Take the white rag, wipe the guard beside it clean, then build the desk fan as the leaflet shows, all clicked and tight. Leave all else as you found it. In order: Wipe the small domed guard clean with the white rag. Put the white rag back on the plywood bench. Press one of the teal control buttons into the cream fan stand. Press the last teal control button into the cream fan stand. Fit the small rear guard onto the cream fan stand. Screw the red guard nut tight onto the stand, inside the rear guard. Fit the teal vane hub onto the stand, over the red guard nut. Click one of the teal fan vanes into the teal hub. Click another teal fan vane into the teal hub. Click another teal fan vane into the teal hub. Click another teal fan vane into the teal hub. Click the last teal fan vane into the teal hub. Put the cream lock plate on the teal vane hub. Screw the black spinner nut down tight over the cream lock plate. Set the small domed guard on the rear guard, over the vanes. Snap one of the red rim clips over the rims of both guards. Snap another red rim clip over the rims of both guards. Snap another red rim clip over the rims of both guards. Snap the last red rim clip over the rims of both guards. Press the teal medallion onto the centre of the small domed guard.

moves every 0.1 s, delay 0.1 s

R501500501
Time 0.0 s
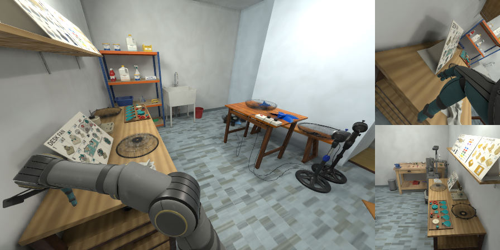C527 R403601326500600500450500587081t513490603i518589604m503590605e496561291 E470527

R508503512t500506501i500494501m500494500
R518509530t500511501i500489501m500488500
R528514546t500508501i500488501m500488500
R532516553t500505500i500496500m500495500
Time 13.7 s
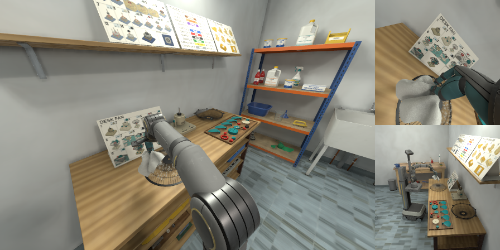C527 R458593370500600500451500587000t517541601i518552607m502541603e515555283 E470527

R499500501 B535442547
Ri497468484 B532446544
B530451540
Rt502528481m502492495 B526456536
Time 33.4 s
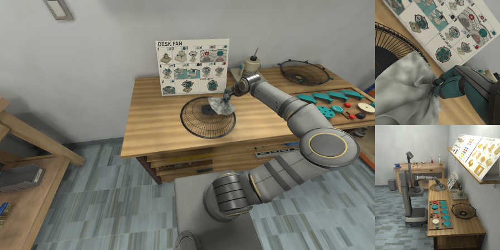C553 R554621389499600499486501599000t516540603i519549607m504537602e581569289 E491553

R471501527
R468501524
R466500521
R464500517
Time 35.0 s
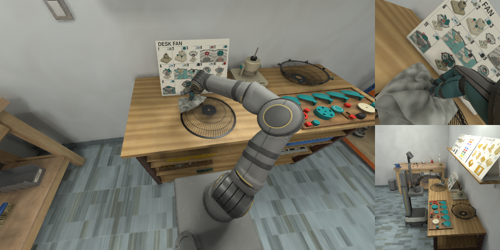C553 R506622389500600500486500599000t516540603i519549607m504536602e559560302 E491553

R482500467t499515493i497480492m500500501
R486500465
R490501464t500520490i498476490m501498499
R495501463t499518491i497478491m500499499
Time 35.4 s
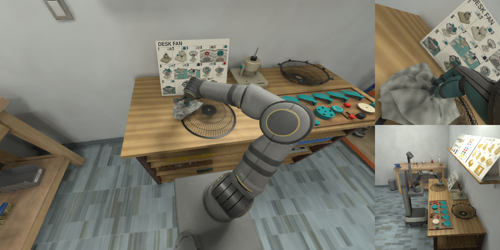C553 R500622377500600500486500599000t516539604i519550607m504537603e556554294 E491553

R499501462t500522489i497476490m500497499
R504501462t500525486i497473488m500496498
R507501463t501528483i497471486m501495497
R512501464t502532480i496468484m501495497
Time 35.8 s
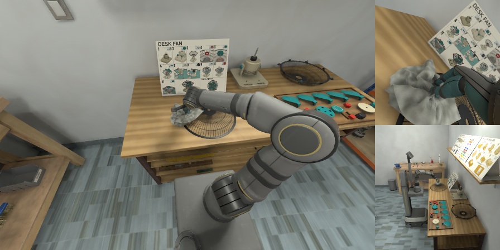C553 R500622365500600500486500599000t516540604i519550607m503536602e556551285 E491553

R516501466t503535477i496466482m501494496
R520500468m501493496
R524501471
R527501473
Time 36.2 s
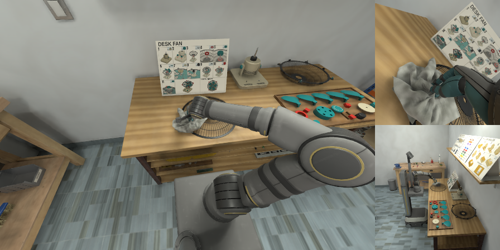C553 R506622352500600500486500599000t516540604i520550607m504536602e566554276 E491553

R530501477
R526501483
R516502491
hold
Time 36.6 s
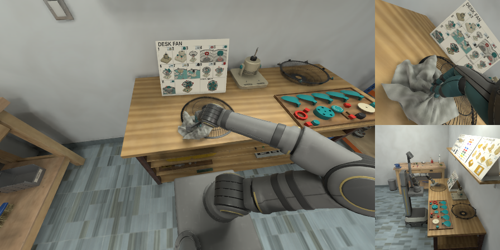C553 R515622344499600501486499599000t516540604i519550608m504534602e578561267 E491553

hold
hold
R501479502e506505503
R502458503e508507504
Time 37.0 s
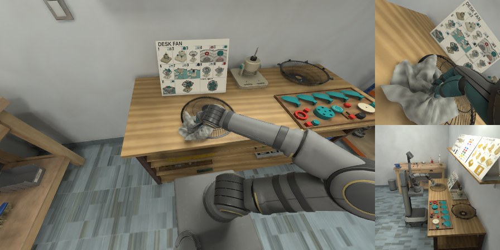C553 R516621344500600500486500599000t516540604i519550608m504534602e579563266 E491553

R505442508e507506506
R510443514e502501508
R520456527e499499510
R530470538e499499513
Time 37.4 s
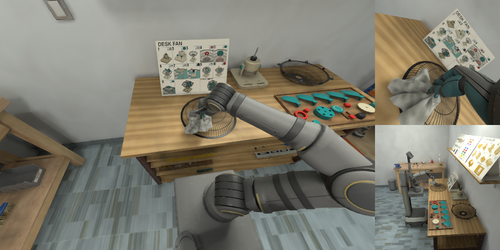C553 R519601348500600500486500599000t516540604i519550608m504534602e581564268 E491553

R538483545e500501515
R542488545e502502516
R547491541e505505515
R551491536e507508512
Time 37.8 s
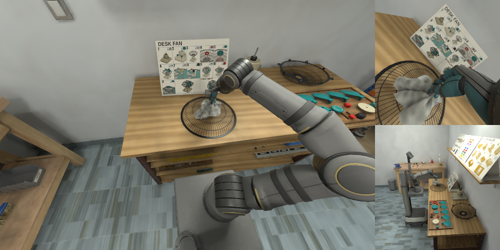C553 R534595364500600499486501599000t516540604i519550608m504534602e582565274 E491553

R556491526e510512506
R558490515e512514500
R560489501e514515491
R559489489e514515483
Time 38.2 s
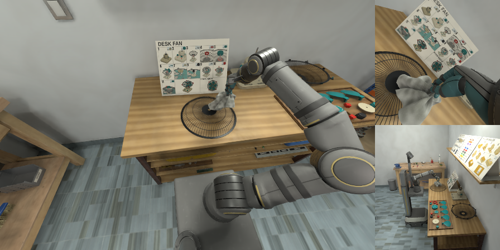C553 R554592370499600499486501599000t516540604i519550608m504534602e586570275 E491553

R557490478e513516476
R554491471e511516472
R551491466e509515471
R547492464e507514472
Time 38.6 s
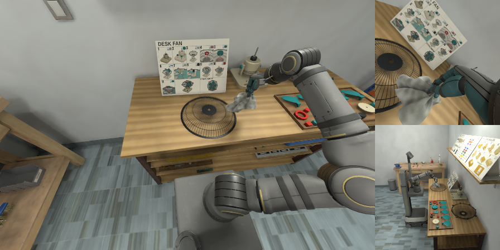C553 R575588361500600500486500599000t516540604i519550608m504534602e590575265 E491553

R536493470e505511478
R524496479e502507486
R512498490e501503494
R505499496t501529482i496469485m500497497
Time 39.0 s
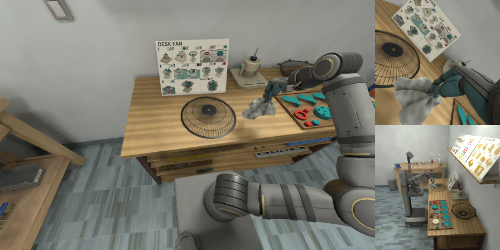C553 R585587352500600500486500599000t516540604i519550608m504534602e591579259 E491553

Rt500522488i496474489m500499499
Rt499516493i497479492m500501501
hold
Ri497478492
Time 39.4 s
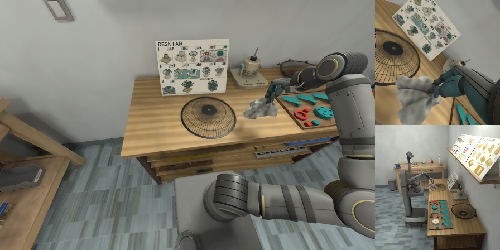C553 R586587351500600500486500599000t516540604i519550608m504534602e591579259 E491553

hold
hold
Rt499517492
hold
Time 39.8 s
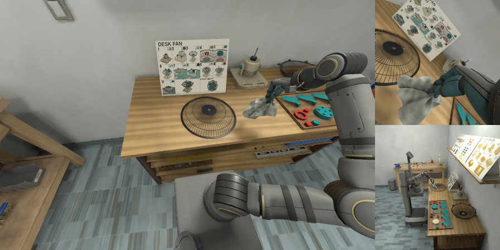C553 R585587351500600500486500599000t516540604i517550607m504534602e591579259 E491553

hold
hold
hold
hold
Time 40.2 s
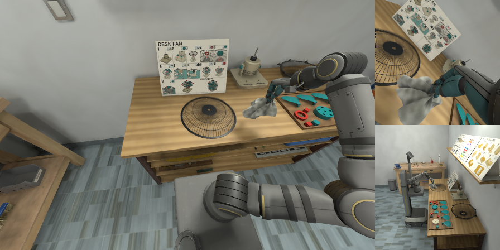C553 R585587351500600500486500599000t516540604i517550607m504534602e591579259 E491553

hold
hold
hold
hold
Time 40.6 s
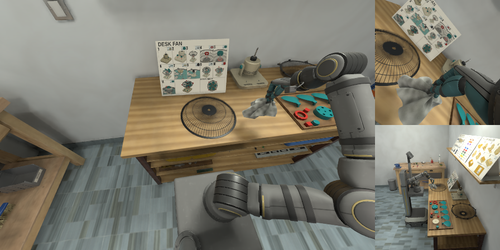C553 R585587351500600500486500599000t516540604i517550607m504534602e591579259 E491553

hold
hold
hold
R476503501500502500500
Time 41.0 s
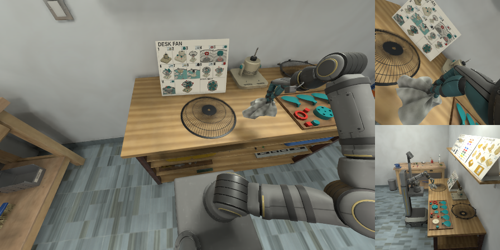C553 R585587351500600500486500599000t516540604i517550607m504534602e591579259 E491553

R453506501500504500500e493491494
R436508501500505499500e490486495
R434509501500505500500t500521490i498475490m500499499e489484499
R434509502500505500500t500525487i498473488m500498498e486480502
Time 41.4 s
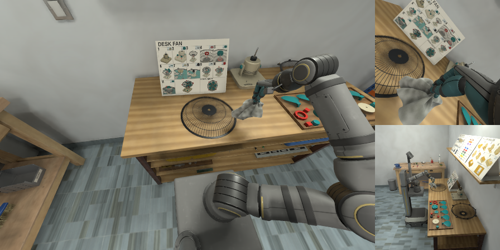C553 R566589352501600500492500600000t516540604i518550607m504534602e588575257 E491553

R434509502500505501500t501528484i497470486m500497498e484478506
R434509502500505501500t501531481i496468484m500496497e482476509
R435509502500505501500t502534478i495466482m500495496e479475513
R435509502500505500500t502535476i495465481m500494495e476473515
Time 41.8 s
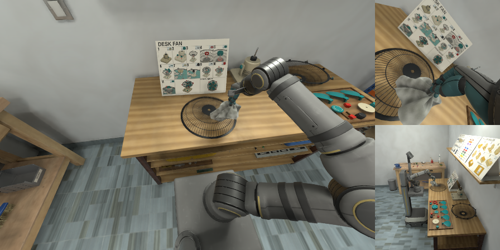C553 R543592352500600500498500600000t517540604i519550608m504535602e582566260 E491553

R435509503500505500500e471472518
R435508503500505500500e466472519
R434509504500505501500m500495497e461473520
R434509504500505501500e457474520
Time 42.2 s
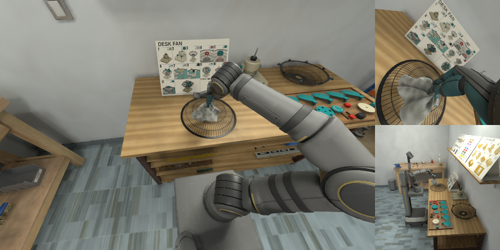C553 R519595353501600499505501600000t516541604i519550608m504531599e570555267 E491553

R435508505501505501500m500498499e451476519
R435508505501505501500e446479517
R436509505501505501500e441484514
R436509505500505500500
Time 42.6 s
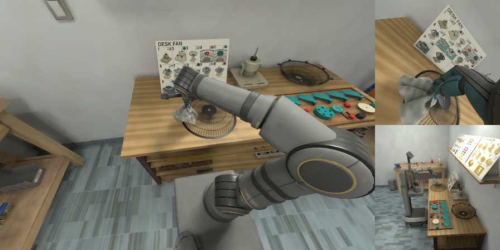C553 R495599355500600500512500599000t516541604i519550608m504530599e550547273 E491553

R436509506500505500500
R435508506500505501500
R435508506501505501500
R436510506501505501500
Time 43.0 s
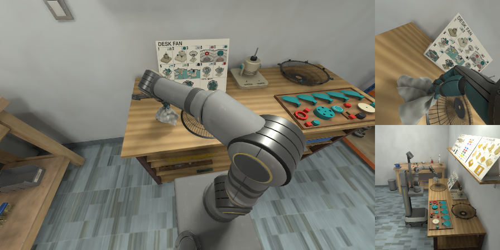C553 R471602357501600500518500598000t516541604i519550608m504530599e525547276 E491553

R439516506501505500500
R453531505
R469547504500502501500
R486558503e473514501
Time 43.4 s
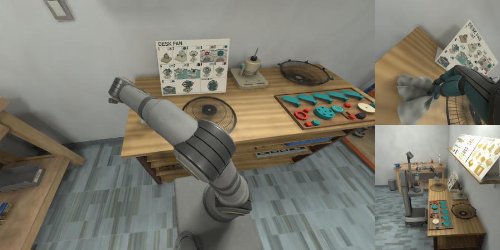C553 R453612358501600500523500597000t516541604i519550608m504530599e506554279 E491553

R496559502
R501541501
hold
R502504500t502532479i495467483m500499500
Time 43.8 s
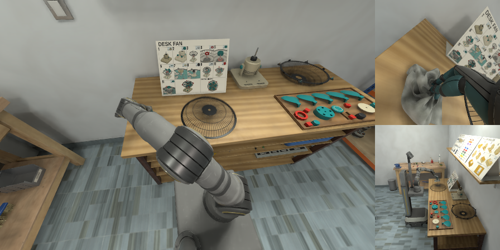C553 R451628359500600500523500597000t516541604i519550608m504530599e500557278 E491553

Rt501526486i496471487m500502502
Rt499519491i497476491m500504503
Rt499516492i497478491m500505503
hold
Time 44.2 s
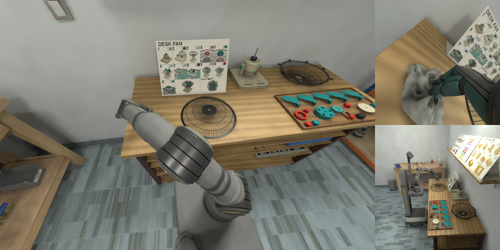C553 R452628358500600500523500597000t515540604i518550607m504531599e500557278 E491553

R502500501
hold
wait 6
Rt499513494i500481493m500508504
Rt498496500i501495498m499518506
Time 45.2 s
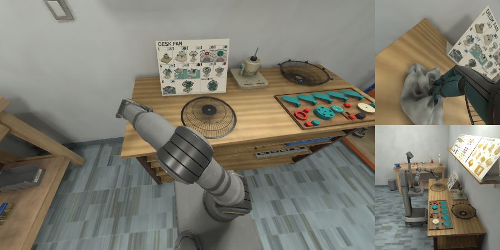C553 R452629359500600500523500597000t515540604i517550608m504530599e500557278 E491553

R501499500t497477501i500514499m499532507
Rt496471500i498519498m499532505
Rt495469499i498519497m500528502
Rt498483499i498511498m500519499
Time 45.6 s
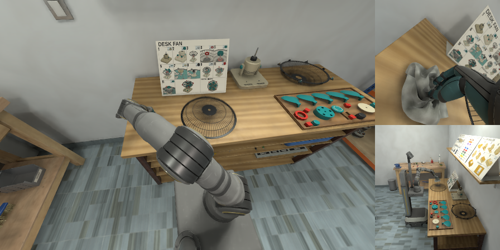C553 R452628358500600500523500597029t514520605i519563606m503560605e500557278 E491553

Rt499494500i498503500m500507500
Rm500500501
Rt501509500i500494500m500496500
R501499501t502521497i500486498m500492499
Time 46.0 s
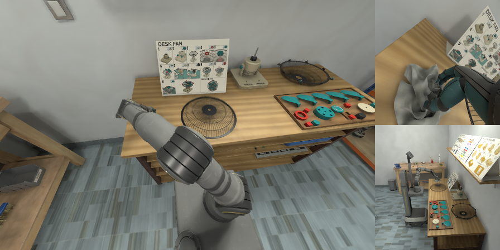C553 R452628358500600500523500597047t512510605i517569606m503570605e500557278 E491553

Rt503529493i500481496m500489498
Rt501518496i500487498
R501498501t500506499i500495500m500494500
R501496501t499496502m500496500
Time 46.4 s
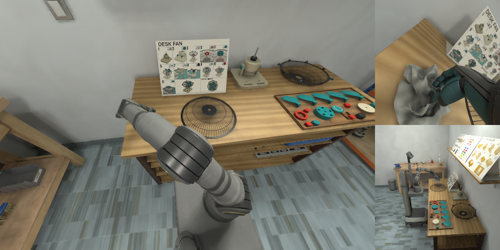C553 R452628359500600500523500597008t514535600i517551603m503560604e500557278 E491553

R501492500t499494503i500501501m500497501
R501488500t499494502i500501501
R501479500
R501469501t499487502i500509501m500505501
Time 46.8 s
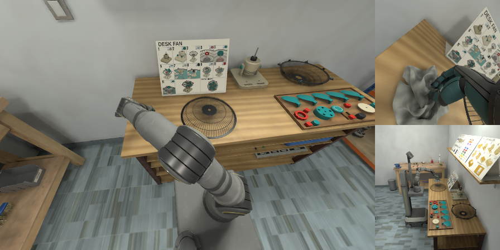C553 R452625358500600500523500597013t513529603i517553604m503556605e501556278 E491553

R501459501t500483502i500515501m500511501
R501454501m500511500
R501457500t500491500
R501467500m500503500
